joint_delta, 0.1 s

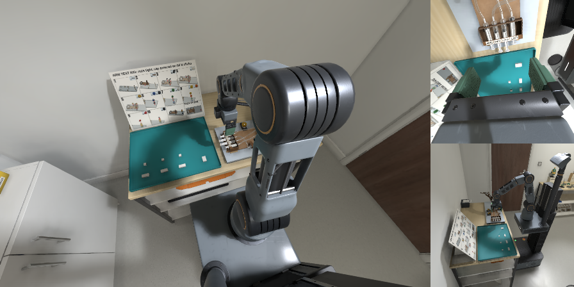R joints 5 7 119 0 53 86, 426 -33 178, 1 -1 -100, -100 2 -1, 94. Torso joints 466. Base. Camera 8 145 682, 54 -17 -82, -30 -95 0

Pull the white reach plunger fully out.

done
